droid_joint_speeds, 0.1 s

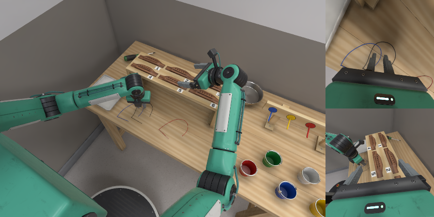R joints 43 15 -22 76 78 -80 121, 714 -68 250, 12 84 -52, 99 -13 2, 110. L joints 35 20 -51 88 31 -94 73, 592 124 29, 13 6 -99, 46 -89 1, 22. Torso joints 755. Camera 183 -281 871, 45 30 -84, 52 -86 -3

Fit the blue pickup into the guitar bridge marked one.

[0.00, 0.00, 0.00, -0.01, 0.00, 0.00, 0.00, 0.00, 0.03, -0.03, 0.01, -0.09, 0.08, -0.02, -0.06, 0.80, 0.000]
